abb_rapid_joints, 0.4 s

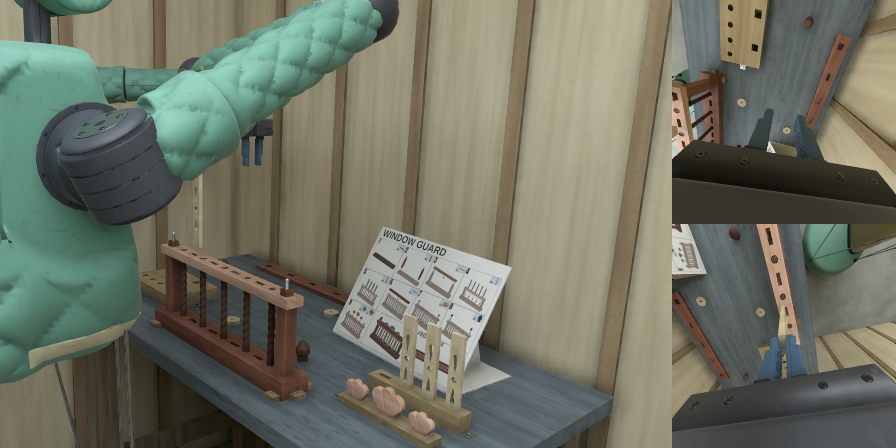R joints 118 -1 -101 106 -66 73 11, 509 288 419, 0 -1 -100, -100 0 0, 8. L joints 106 62 -102 94 97 -92 -58, 802 484 393, 0 0 -100, 100 0 0, 30. Torso joints 772. Base. Camera -319 -1099 666, 66 72 -22, 74 -67 5
T_ROB_R: MoveAbsJ [118.0,-0.8,-101.0,106.4,-65.7,72.6,10.5], vmax, fine, tool0;
T_ROB_R: g_MoveTo 7.7;
T_ROB_L: MoveAbsJ [105.6,62.4,-101.5,94.5,96.8,-91.6,-58.5], vmax, fine, tool0;
T_ROB_L: g_MoveTo 30.0;
Set_torso [772.2];
Set_base [0.0,0.0,0.0];

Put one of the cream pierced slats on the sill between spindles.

T_ROB_R: MoveAbsJ [117.4,-2.0,-101.4,106.0,-66.5,71.8,11.4], vmax, fine, tool0;
T_ROB_R: g_MoveTo 0.4;
T_ROB_L: MoveAbsJ [105.6,62.4,-101.5,94.5,96.8,-91.6,-58.4], vmax, fine, tool0;
Set_base [0.0,-0.1,0.0];
